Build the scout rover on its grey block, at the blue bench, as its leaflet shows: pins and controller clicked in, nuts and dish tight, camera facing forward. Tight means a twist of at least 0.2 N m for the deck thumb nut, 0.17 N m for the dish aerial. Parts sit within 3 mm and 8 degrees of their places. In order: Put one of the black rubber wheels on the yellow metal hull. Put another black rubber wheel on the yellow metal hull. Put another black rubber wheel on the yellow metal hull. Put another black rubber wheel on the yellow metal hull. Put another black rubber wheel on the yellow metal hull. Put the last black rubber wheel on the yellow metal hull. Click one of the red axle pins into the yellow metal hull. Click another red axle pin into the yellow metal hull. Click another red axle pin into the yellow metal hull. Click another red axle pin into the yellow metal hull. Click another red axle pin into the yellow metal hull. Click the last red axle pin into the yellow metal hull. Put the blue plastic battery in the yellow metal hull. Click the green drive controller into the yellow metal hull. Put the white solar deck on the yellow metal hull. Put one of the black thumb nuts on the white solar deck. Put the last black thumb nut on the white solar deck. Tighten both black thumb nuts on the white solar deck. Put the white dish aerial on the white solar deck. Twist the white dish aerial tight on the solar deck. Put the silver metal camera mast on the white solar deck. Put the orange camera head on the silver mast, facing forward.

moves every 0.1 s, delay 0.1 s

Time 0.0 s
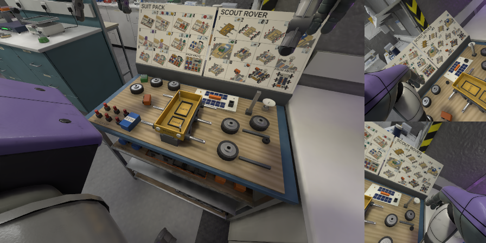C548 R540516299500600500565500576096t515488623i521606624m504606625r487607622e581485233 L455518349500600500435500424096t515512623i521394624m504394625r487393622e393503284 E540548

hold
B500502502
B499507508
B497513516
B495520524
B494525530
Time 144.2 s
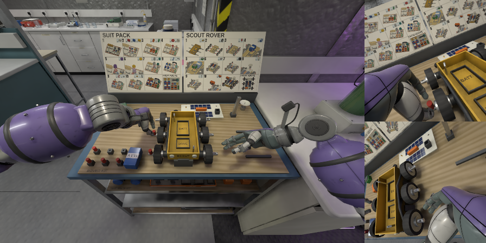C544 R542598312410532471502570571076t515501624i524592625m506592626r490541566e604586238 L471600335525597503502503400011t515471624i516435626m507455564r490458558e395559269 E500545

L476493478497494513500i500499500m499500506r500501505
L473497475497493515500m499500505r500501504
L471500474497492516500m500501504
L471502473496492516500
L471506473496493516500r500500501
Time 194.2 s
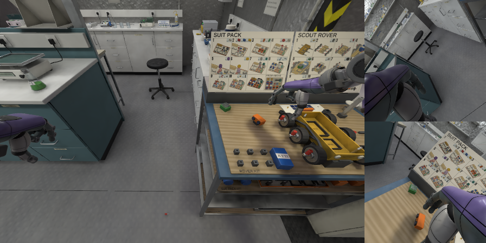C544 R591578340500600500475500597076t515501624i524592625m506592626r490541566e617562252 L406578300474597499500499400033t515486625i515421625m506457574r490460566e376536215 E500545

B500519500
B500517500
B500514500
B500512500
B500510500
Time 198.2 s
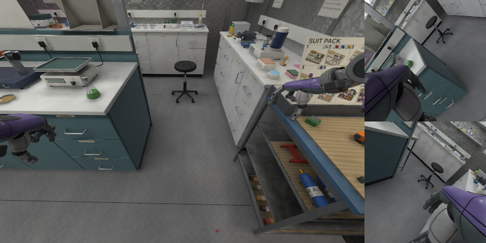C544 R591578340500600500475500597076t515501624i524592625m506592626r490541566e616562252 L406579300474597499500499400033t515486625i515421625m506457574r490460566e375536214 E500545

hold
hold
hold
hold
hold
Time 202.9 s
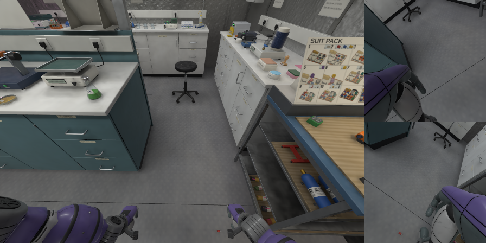C544 R559698275500597475500525597013t517527607i518567608m506543575r490540566e584602208 L444700275500597474500474403033t515486625i515421625m506456574r490460566e404584257 E500545

hold
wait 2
R500500500 L500501500
R500503499 L500504499e498505495
R500507498499500500500e498507499 L500507499e495510490
R500511498e497512498 L499510499499500500500e494515487
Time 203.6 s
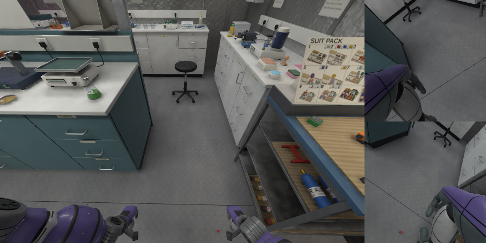C544 R558700274500597475501525597013t517527607i518567608m506543575r490540566e583603208 L443701274500597474500474403033t515486625i515421625m506456574r490460566e403585257 E500545

R500513500e498514498 L500513499e494517488
R500516500e498517498 L500516498e495521489
R500519500e498520498 L500519499e495524489
R500522499e497522499 L499522500e497526489
R500525499e496523500 L500525500e500528490
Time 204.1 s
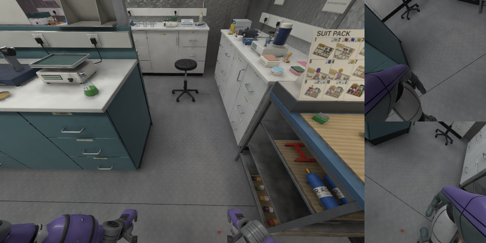C544 R558700270500596474501526596013t517527607i518567608m506543575r490540566e582602204 L443700271500596473500473404033t515486625i515421625m506456574r490460566e401586248 E500545

R500526500e495523501 L500526501e501528490
R500524501e496522501 L501525500e501526492
R500520501e498520500 L500521501e499523494
R500521500e497521500 L500521501e499523494
R500522500e497521500 L500521500e499523494
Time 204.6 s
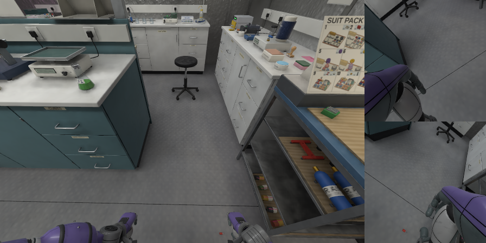C544 R558701268500596474501526596013t517527607i518567608m506543575r490540566e580604202 L443702268500596473500473404033t515486625i515421625m506456574r490460566e401590241 E500545

R500521500e498520501 L500521500e500523494
R500519501e499519500 L500519500e499521495
R500520501e498520500 L500520500e500521496
R500522500e497520501 L500522500e501523495
R500521500e498520501 L501522500e501522495
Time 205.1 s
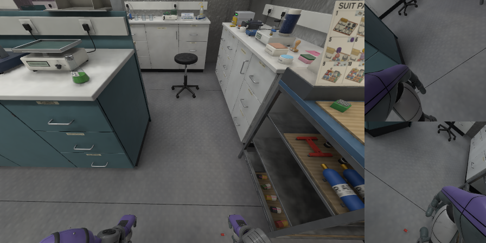C544 R558702265500596474501526596013t517527607i518567608m506543575r490540566e579602199 L443702266500596473500473404033t515486625i515421625m506456574r490460566e401589235 E500545

R500520500e498519500 L500520500e500521496
R500519500e498519500 L500519500e499520497
R500520500e499520500 L500520500e499521497
R500522500e498521501 L500522500e500523496
R500522500e498521501 L500522500e500523496
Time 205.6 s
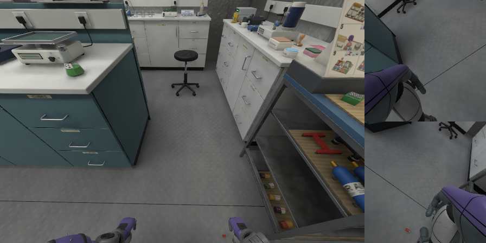C544 R558702263500596474501526596013t517527607i518567608m506543575r490540566e578602197 L443702263500596473500473404033t515486625i515421625m506456574r490460566e401590231 E500545

R500521500e499520501 L500521500e500522496
R500521500e499520501 L500521501e500522497
R500521500e498521500 L500521500e500522497
R500522500e498521501 L500522499e500523497
R500521500e499521501 L500521500e500522497
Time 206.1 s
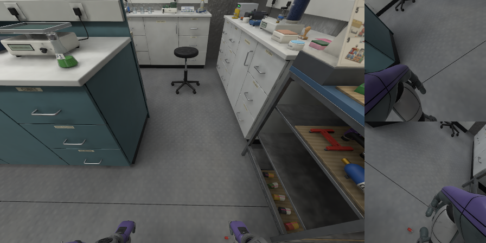C544 R558702259500596474501526596013t517527607i518567608m506543575r490540566e577601194 L443702260500596473500473404033t515486625i515421625m506456574r490460566e401591226 E500545

R500522500e499521501 L500522500e500523497
R500520500e499520500 L500520501e499522497
R500521500e499521501 L500522500e499523497
R500521500e499521500 L500521500e499523497
R500521501e499521500 L500521500e499522497
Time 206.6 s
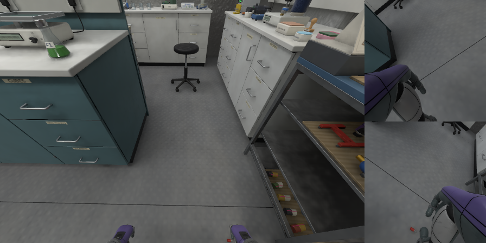C544 R558701256500596474501526596013t517527607i518567608m506543575r490540566e576600190 L443701256500596473500473404033t515486625i515421625m506456574r490460566e401591221 E500545

R500520500e499521500 L500520500e498522497
R500520501e499521500 L500520500e498522497
R500522500e499522500 L500522501e499523497
R500521500e499522500 L500521501e499523497
R500521500e499521500 L500521501e499523497
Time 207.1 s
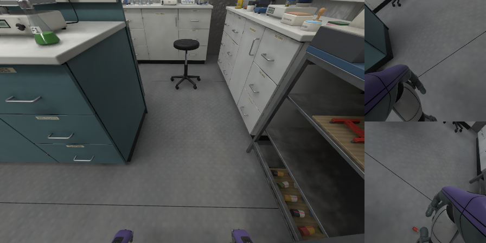C544 R558699252500596474501526596013t517527607i518567608m506543575r490540566e576598186 L443699252500596473500473404033t515486625i515421625m506456574r490460566e400590215 E500545

R500521501e499521500 L500521500e500522496
R500521501e498521501 L501521500e501523496
R500521500e498520500 L500521501e501522496
R500520500e498519500 L499520501e501521495
R500520501e498519501 L500520500e502521494
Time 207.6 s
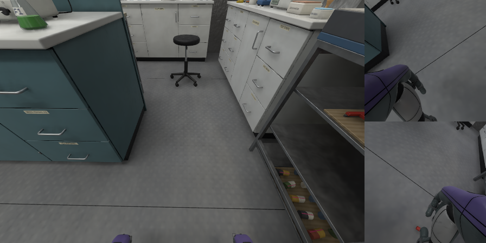C544 R558697248500596474501526596013t517527607i518567608m506543575r490540566e575596182 L443697248500596474500474404033t515486625i515421625m506456574r490460566e400589209 E500545

R500519501e498519500 L500519501e502521494
R500516501e499517499 L500517501e501519494
R500513500e499514499 L500514500e501516494
R500510500e498510500 L500510500501500500500e503511493
R500507500e497506500 L501507500e505508492
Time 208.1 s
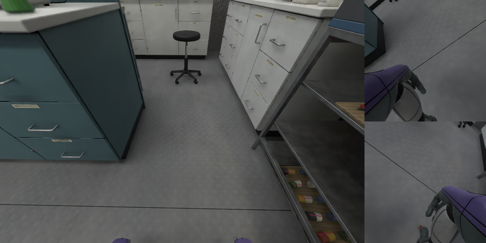C544 R558695245500596474501526596013t517527607i518567608m506543575r490540566e574594179 L443695245500596473500473404033t515486625i515421625m506456574r490460566e401588203 E500545

R500505500 Le505505493
hold
hold
hold
R500503500 L500503501e511506486
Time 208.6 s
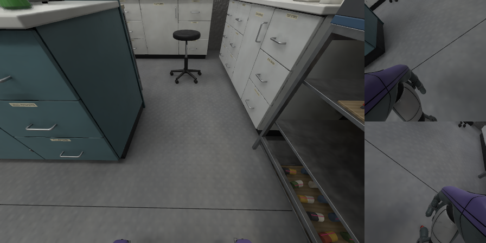C544 R558695244500596474501526596013t517527607i518567608m506543575r490540566e574594178 L443695245500597474500474403033t515486625i515421625m506456574r490460566e402588200 E500545

R500508500e491508498 L500509501e524514470
R500513500e487512498 L500513499e532519465
R500513500e489511499 L499513499e534518470
R500507500e492506499 L499508499e530511477
R500502500 Le519505487
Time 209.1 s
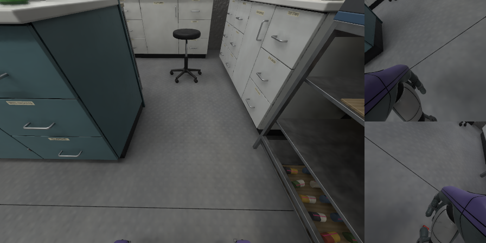C544 R558697244500596474500526596013t517527607i518567608m506543575r490540566e570595177 L443697244500597474500474403033t515486625i515421625m506456574r490460566e414592187 E500545

hold
L500500500
hold
hold
Re513498504
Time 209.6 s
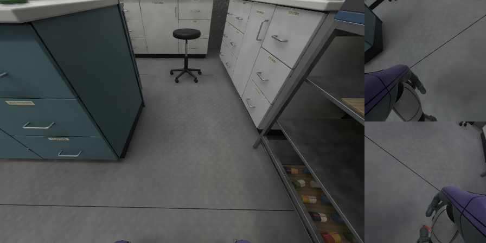C544 R558697244500596474501526596013t517527607i518567608m506543575r490540566e569596177 L443697244500597474500474403033t515486625i515421625m506456574r490460566e419593184 E500545

Re526496509
Re531495513
Re531494515
Re529494517
Re528494520
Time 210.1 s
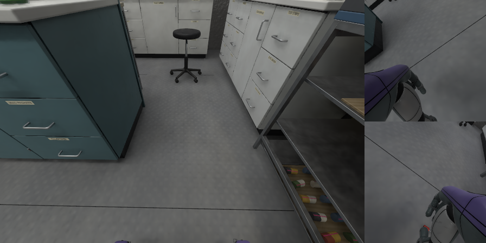C544 R558697244500597474501526597013t517527607i518567608m506543575r490540566e580594182 L443697244500597474500474403033t515486625i515421625m506456574r490460566e419593184 E500545

Re526494521
R501501500501500500500e523495521
R502502501502500498500e511498513
R504504502503499496500
R505506503504498494500
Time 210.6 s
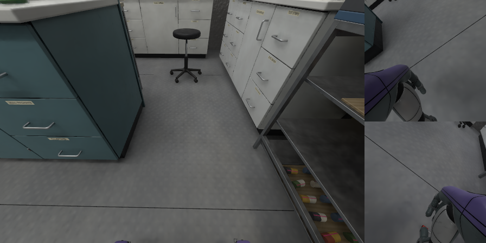C544 R559698244502597476501524597013t517527607i518567608m506543575r490540566e592591191 L443697244500597474500474403033t515486625i515421625m506456574r490460566e419593184 E500545

R508509504506498491500
R510511505508498489500
R512513505510497487500
R513515506510497486500
R512517505509497487500
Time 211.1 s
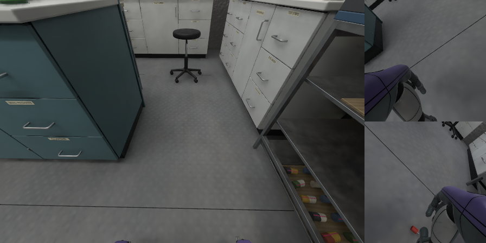C544 R564703247519597488500513599013t517527607i518567608m506543575r490540566e582595187 L443697244500597474500474403033t515486625i515421625m506456574r490460566e419593184 E500545

R511520505508498488500
R509521504507498490500e481513516
R506519504504498494500
R505516504502499497500
R502510502
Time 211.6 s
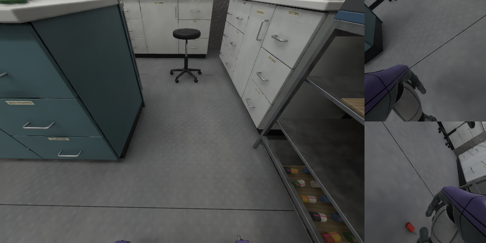C544 R570713250537593501497500600013t517527607i518567608m506543575r490540566e569602192 L443697244500597474500474403033t515486625i515421625m506456574r490460566e419593184 E500545

hold
hold
hold
R501506499
R502511499500501501500
R503514500500502501500
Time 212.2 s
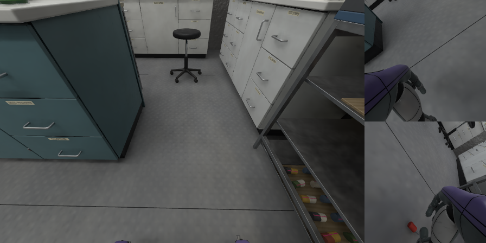C544 R571716250538593501497500600013t517527607i518567608m506543575r490540566e568604196 L443697244500597474500474403033t515486625i515421625m506456574r490460566e419593184 E500545

R503514500500502501500
R502513499500502501500
R502512499
R502507500
hold
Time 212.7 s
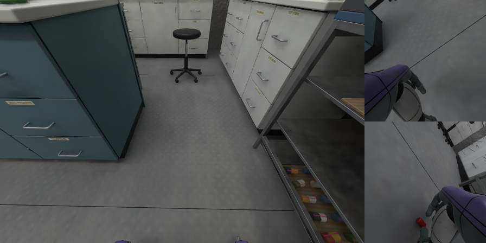C544 R572723250536593501500499600013t517527607i518567608m506543575r490540566e564607205 L443697244500597474500474403033t515486625i515421625m506456574r490460566e419593184 E500545

hold
R500501499
R500503500
R500505500500501501500
R500505500499501501500
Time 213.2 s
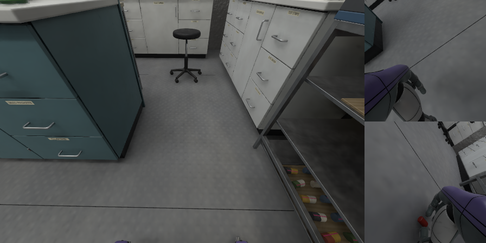C544 R572724250536593500501499600013t517527607i518567608m506543575r490540566e563607207 L443697244500597474500474403033t515486625i515421625m506456574r490460566e419593184 E500545

R500505500
R500505500
R499505501
R500499499
R499498499i499502502
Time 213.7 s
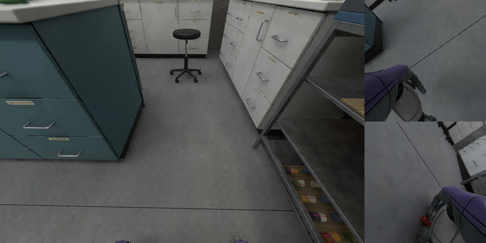C544 R573726250535594500501500600012t516527605i518565606m506543575r490540566e560608213 L443697244500597474500474403033t515486625i515421625m506456574r490460566e419593184 E500545

hold
hold
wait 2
Rt500505500i500496500
Ri501495500
hold
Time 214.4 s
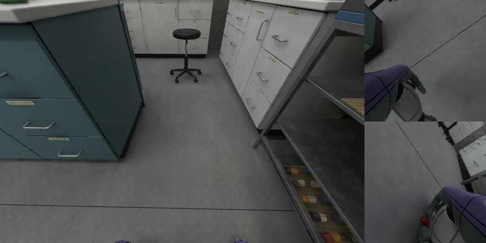C544 R572726250535594499501500600011t517529607i517566608m506543575r490540566e561608211 L443697244500597474500474403033t515486625i515421625m506456574r490460566e419593184 E500545

Ri501495500
Rt500501500i500495500
Rt500502500i500495500
Rt500503500i500495500
Rt500503500i500495500
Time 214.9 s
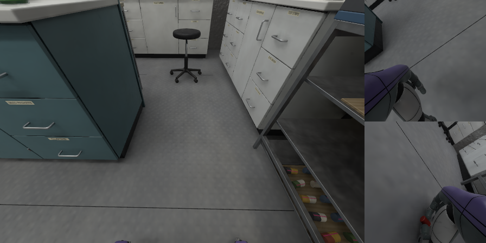C544 R572726250535594499501500600003t517533607i518558608m506543575r490540566e561608211 L443697244500597474500474403033t515486625i515421625m506456574r490460566e419593184 E500545

Rt500500499i500499499m500500499
R500501500t501502498i501497498m500500497r500500498
Rt501504497r500500497
Rt501504498i501497499m500500497
Ri500496499m500500497r500500497
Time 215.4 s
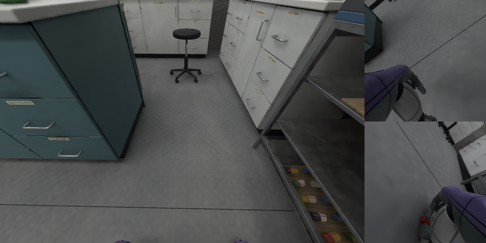C544 R572726250535594499501500600002t518534606i519557607m506543572r490540564e561608211 L443697244500597474500474403033t515486625i515421625m506456574r490460566e419593184 E500545

Rt500504499m500500497r500500497
Rm500500497
Ri501496498m500500497r500500497
hold
Rm500500497r500501497
hold
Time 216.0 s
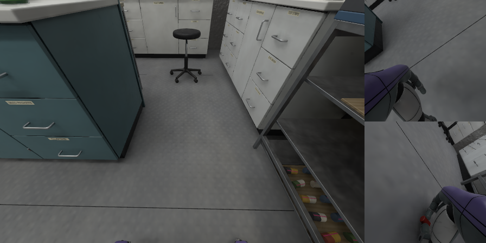C544 R572726250535594499501500600002t517534606i519557607m506544566r490541559e561608211 L443697244500597474500474403033t515486625i515421625m506456574r490460566e419593184 E500545

Rm500500497r500501498
hold
Rm500501498r500501498
R500500500
hold
Rt500503498m500501500r500501500
Rt500501499i500498499m500500501r500500501
Rm500500503r500500502
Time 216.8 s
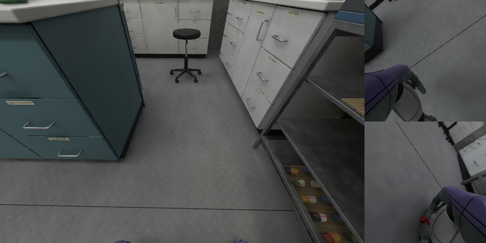C544 R572726250535594499501500600002t517534606i519557607m506545563r490543556e561608211 L443697244500597474500474403033t515486625i515421625m506456574r490460566e419593184 E500545

R500499500m500499504r500499503
R500495500r500499503
R500492499
R500491500
R500490500
